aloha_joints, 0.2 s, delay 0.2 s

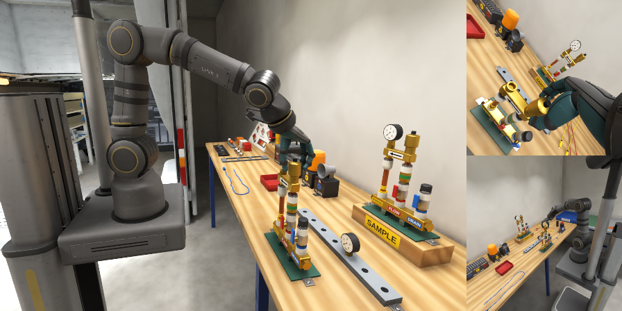R joints 14 0 -10 115 33 38 -55, 459 -107 259, -1 0 -100, 99 16 -1, 40, tips 13 13 104, 20 65 106, 5 66 106. Torso joints 586. Base. Camera 188 -637 447, 20 94 -27, 98 -21 -1
[0.249, -0.002, -0.182, 2.010, 0.569, 0.670, -0.959, 0.50, 0.013, 0.013, 0.104, 0.020, 0.065, 0.106, 0.005, 0.066, 0.106, 0.586, 0.000, 0.000, 0.000]

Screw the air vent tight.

[0.367, 0.331, -0.182, 1.600, 0.726, 1.345, -1.866, 0.51, 0.012, 0.012, 0.104, 0.020, 0.065, 0.106, 0.005, 0.066, 0.106, 0.586, 0.000, 0.000, 0.000]
